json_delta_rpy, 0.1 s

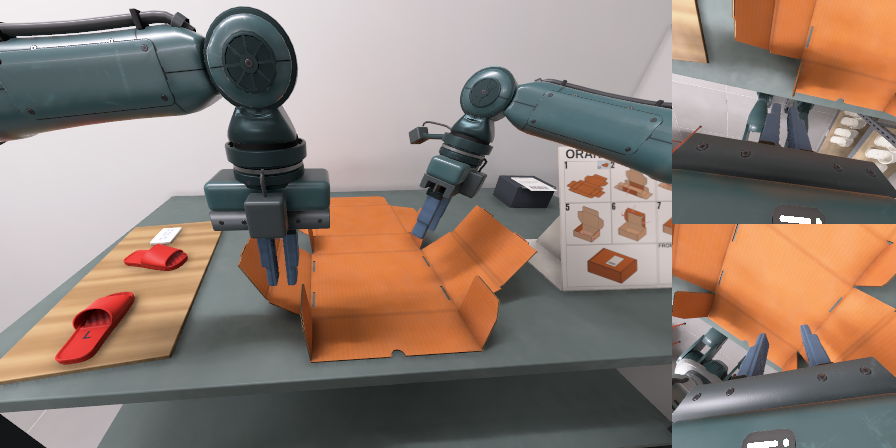R 499 -148 139, -2 25 -97, 77 -61 -17, 45. L 348 70 161, 0 1 -100, 8 -100 -1, 11. Base. Head 1 30. Camera 120 2 358, 87 2 -50, 2 -100 0

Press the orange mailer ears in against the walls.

{"right": {"position": {"x": 1.1, "y": 20.1, "z": -15.6}, "rotation": {"roll": 2.4, "pitch": -2.4, "yaw": 7.4}, "grip": 0.74}, "left": {"position": {"x": -9.9, "y": -3.5, "z": -10.0}, "grip": 0.00}}
